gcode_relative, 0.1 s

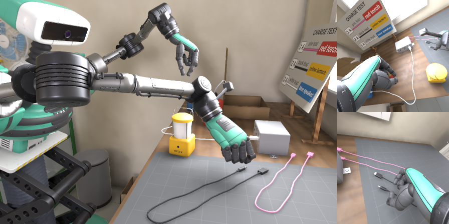R 740 -59 41, 17 20 -97, 72 -70 -2, 11, tips 17 28 107, 17 66 108, 6 43 75, -10 40 66, -21 39 60. L 566 181 249, -5 -9 -99, -98 -21 7, 0, tips 15 -37 125, 16 -57 126, 6 -44 74, -10 -40 66, -21 -39 59. Base. Camera 670 -645 351, -19 94 -29, 98 20 -1

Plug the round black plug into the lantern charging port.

T1 G91 G1 X2.8 Y1.6 Z-3.9 A0.0 B0.0 C0.0 S11.5
